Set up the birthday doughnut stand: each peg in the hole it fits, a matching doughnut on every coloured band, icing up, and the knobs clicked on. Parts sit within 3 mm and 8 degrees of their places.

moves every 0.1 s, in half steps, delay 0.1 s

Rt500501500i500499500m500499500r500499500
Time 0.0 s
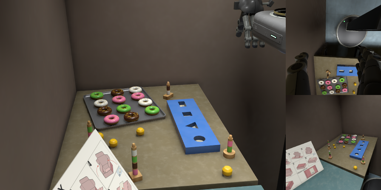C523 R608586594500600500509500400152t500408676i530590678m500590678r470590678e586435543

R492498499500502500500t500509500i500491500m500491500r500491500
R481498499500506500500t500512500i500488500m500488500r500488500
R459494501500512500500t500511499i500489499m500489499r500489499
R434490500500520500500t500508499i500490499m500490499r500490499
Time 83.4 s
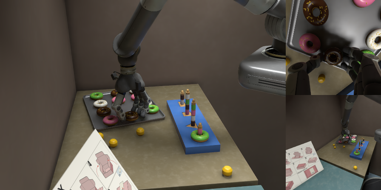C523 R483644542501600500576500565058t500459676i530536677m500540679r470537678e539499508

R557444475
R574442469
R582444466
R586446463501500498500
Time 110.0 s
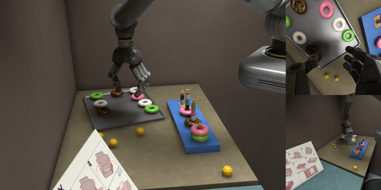C523 R478623552502600500592499462070t500452676i530546678m500546678r470545678e542497502

R405542518500506504500
R416542517
R435538513499502502500
R463532507
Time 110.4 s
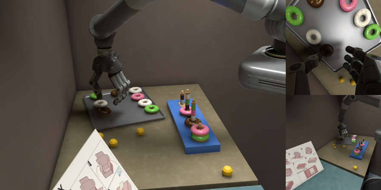C523 R458632556501600500591499458070t500452676i530546678m500546678r470545678e530515509

R486526503
R496514500
hold
hold
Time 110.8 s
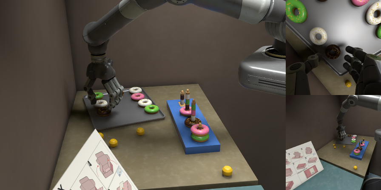C523 R453638557501600500591499458070t500452676i530546678m500546678r470545678e527522512

hold
hold
hold
R502506501
R501516503
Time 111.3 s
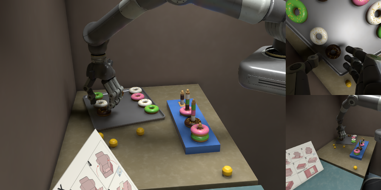C523 R453638557500600500591500458070t500452676i530546678m500546678r470545678e527522512

R499530502
R500538500
R502534501
R500520500
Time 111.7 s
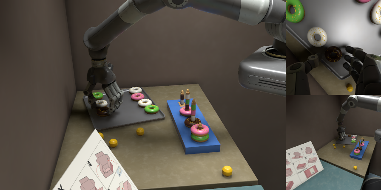C523 R453644557501600500591499458070t500452676i530546678m500546678r470545678e525525512

R500510500
R500506500
hold
hold
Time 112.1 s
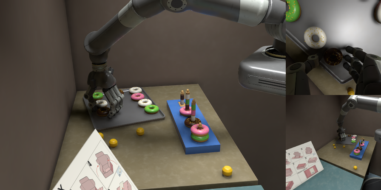C523 R453647557500600500591500458070t500452676i530546678m500546678r470545678e525527512

Rt500504500i500496500m500496500r500496500
Rt500505500i500495500m500495500r500495500
Rt500505500m500495500r500495500
Rt500505500i500495500m500495500r500495500
Rt500505500i500495500m500495500r500495500
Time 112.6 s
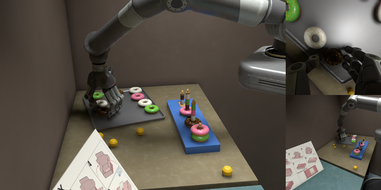C523 R453647557500600500591500458062t500456676i530541678m500541678r470541678e525527512

Rt500501500i500500501m500499500r500499500
Rt500503500i500499500m500498500r500499500
hold
Rt500504499i500498499m500497499r500498499
Rm500496499
Rr500498500
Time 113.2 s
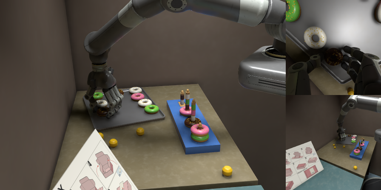C523 R453647557500600500591500458057t500459676i530538678m500539678r470537678e525527512

Ri500499500
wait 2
R500488500t500503500
R503476499
R519466497
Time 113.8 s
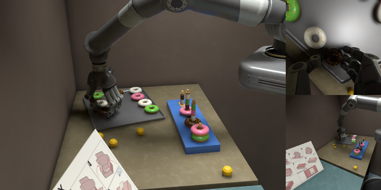C523 R453646557500600500591500458055t500460676i530537678m500539678r470536678e525525512

R537460493
R560452489
R581450486
R592454485m500495500r500499500
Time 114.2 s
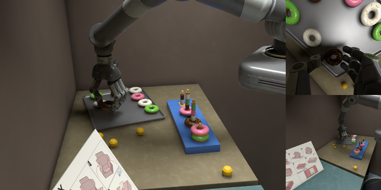C523 R463636555500600500591500458055t500461676i530537678m500539678r470536678e532511506

R595458482
R597458482
R597460482
R596460484
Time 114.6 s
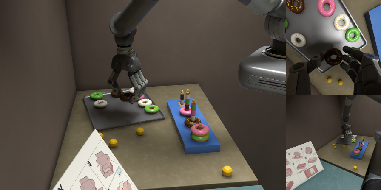C523 R484627551499600500591501458054t500461676i530537678m500538678r470535678e545494500

R597462482
R597462482
R596462484
R596462484
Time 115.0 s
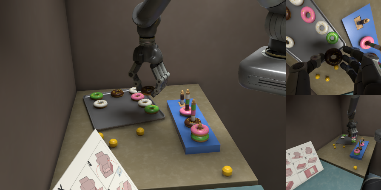C523 R506618546499600500591501458054t500461676i530537678m500538678r470535678e561480498

R597462482
R597466482
R595472483e590452522
R579482486
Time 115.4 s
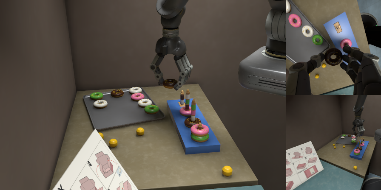C523 R527611542499600500591501458054t500461676i530537678m500538679r470535678e582467501

R559494491
R532510495t500503500i500499500
R510518497
R500512500
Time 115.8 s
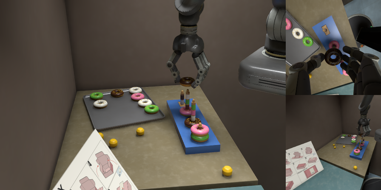C523 R538611540500600500591500458053t500461676i530537678m500538679r470535678e587465503

R499504502
hold
hold
R500508500
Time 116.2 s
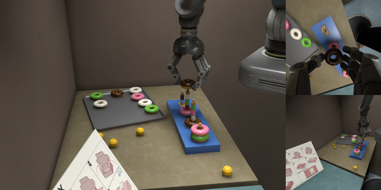C523 R538612540500600500591500458053t500461676i530536678m500538679r470535678e586465502

R503518499
R502530501
R500540500
R500552500
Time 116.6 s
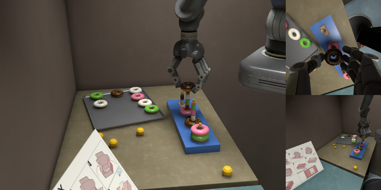C523 R538617540500600500591500458053t500461676i530536678m500538679r470535678e579468501

R500560500
R500562500
R500554500
R502538501
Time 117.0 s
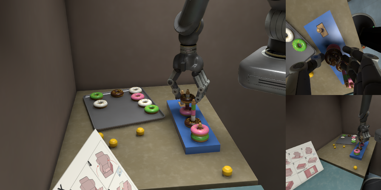C523 R538629540501600500591499458053t500461676i530536678m500538679r470535678e568473503

R502522501
R500512500
R500506500i500499500r500499500
R500502500t500501500m500499500
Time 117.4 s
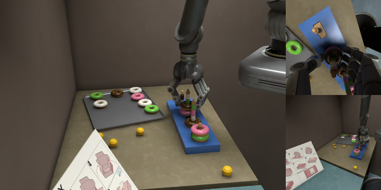C523 R538635540500600500591500458053t500461676i530536678m500538679r470535678e562477506

R500500500t500499500i500501500m500501500r500501500
R500500500t500498500i500503500m500502500r500503500
Rt500496500i500505500m500504500r500505500
Rt500495500i500505500m500505500r500506500
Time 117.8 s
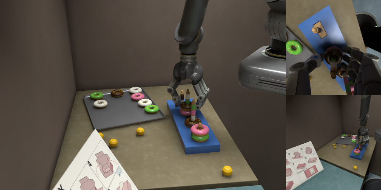C523 R538636540500600500591500458057t500460676i530538678m500540679r470537678e562477506

Rt500492500i500507500m500507500r500509500
Rm500505500r500507500
Ri500505501
hold
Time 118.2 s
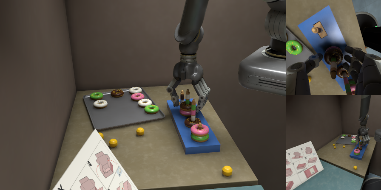C523 R538636540500600500591500458070t500453676i530545678m500546679r470545678e562477506

hold
hold
R500488500
R500474500
R500452500
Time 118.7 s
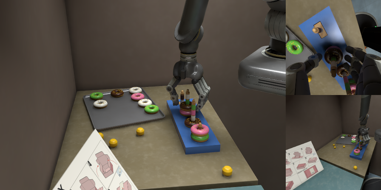C523 R538633540500600500591500458070t500452676i530546678m500546679r470545678e565475505

R495432502t500501500i500499500m500499500
R483418506
R468414511
R444430521
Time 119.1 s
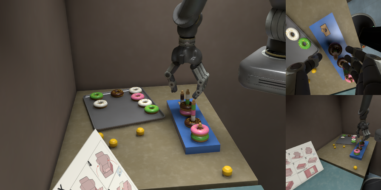C523 R535616541500600500591500458069t500453676i530545678m500546679r470545678e579468502

R424452530
R410480533
R403502535
R404518536
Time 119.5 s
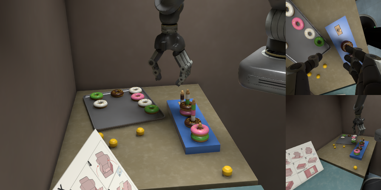C523 R516610549501600500591499458069t500453676i530545678m500545679r470545678e569473500

R406526536
R407530534499500502500
R407532534
R407532534
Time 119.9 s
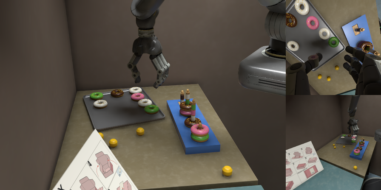C523 R495616557501600500591499458069t500453676i530545678m500545679r470545678e551486504

R407532534
R407532534
R407532534
R407532534
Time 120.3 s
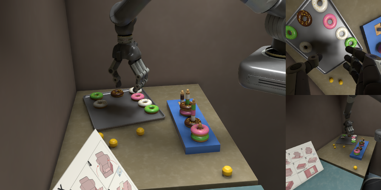C523 R475623564502600499591498458069t500453676i530545678m500545679r470545678e537501510

R409532535
R410534533
R412536532
R425536526
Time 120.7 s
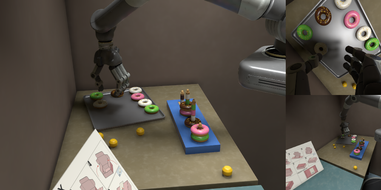C523 R455631572502600500591498458069t500453676i530545678m500545679r470545678e527519521

R443532520
R467528513
R488522504
R497512501
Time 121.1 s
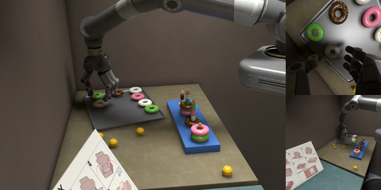C523 R447638575501600500591499458069t500453676i530545678m500545679r470545678e524530527

hold
R500500500
hold
R500500500
R499506502
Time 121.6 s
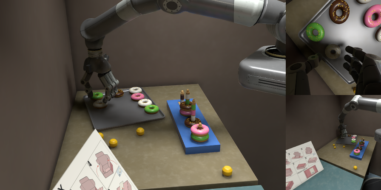C523 R447638575500600500591500458069t500453676i530545678m500545679r470545678e524530527

R499516502
R499530502
R501538503
R501532503
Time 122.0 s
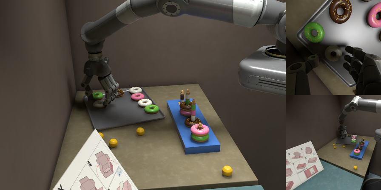C523 R447643575501600500591499458069t500453676i530545678m500545679r470545678e523533527

R500520500
R500512500
R500506500
R500502500
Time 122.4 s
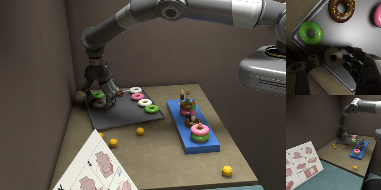C523 R447647576500600500591500458069t500453676i530545678m500545679r470545678e522536528

hold
Rt500504500i500496500m500495500r500496501
Rt500505500i500495500r500495501
Rt500505500i500495500m500494500r500495500
Rt500505500i500494500m500494500r500494500
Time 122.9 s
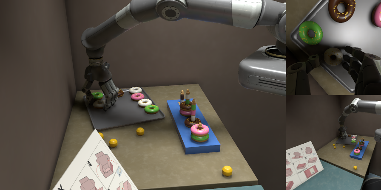C523 R447647576500600500591500458062t500456676i530542678m500542679r470542679e522537528

Rt500501499i500499499m500499499r500499499
Rt500503499i500499499m500498499r500499499
Rt500503499
Rt500504500i500499500m500497500r500499500
hold
Rm500496500
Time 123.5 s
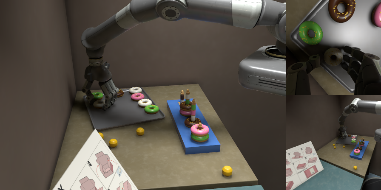C523 R447647576500600500591500458059t500459676i530538678m500541679r470539678e522536528

Ri500499500m500495499r500499500
R500498500i500499500r500499500
R500488500t500503499
R503476499
R514468491
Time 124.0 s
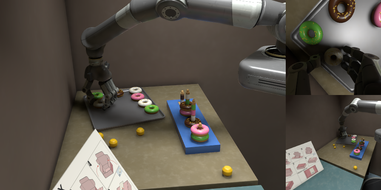C523 R447646576500600500591500458058t500459676i530538678m500540678r470538678e523535527

R531464480500498500500
R554458467
R571458457500496500500
R581462452501494498500
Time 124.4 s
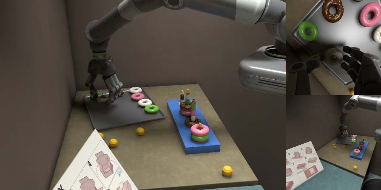C523 R456637570499600500591500459057t500459675i530538678m500540678r470538678e527519517

R584466451
R584468449501496498500
R585468447501494498500
R585468447499494497500
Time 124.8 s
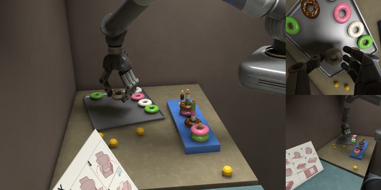C523 R474630559499600500593501462057t500460675i530538678m500540678r470538678e538502505

R587470448499496497500
R586470450501496498500
R585470447501496498500
R585470447499494497500
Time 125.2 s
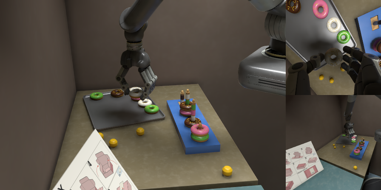C523 R493623547499600500594501466057t500460675i530538678m500540678r470538678e552487497

R584472449499494497500
R584470449501496498500
R585470447501496498500
R585470447501496498500
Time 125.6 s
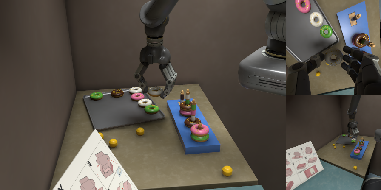C523 R512617535499600500595501470056t500460675i530538678m500539678r470538678e570475493

R584472449499494497500
R582474450
R579478452501496498500e589460531
R569484456e576468541
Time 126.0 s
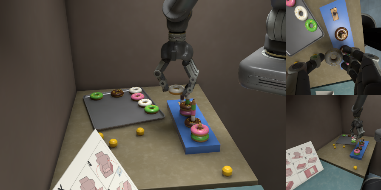C523 R530611523499600500596501473056t500460675i530538678m500539678r470538678e591465497

R554492465501498498500e555480535
R532506478
R512516492
R503514499
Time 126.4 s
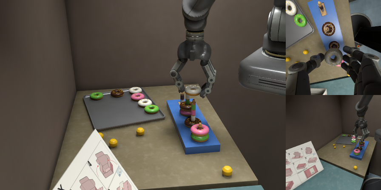C523 R540611517500600501597501474056t500460675i530538678m500539678r470538678e597463501

R500504500499500497500
hold
hold
R501508498
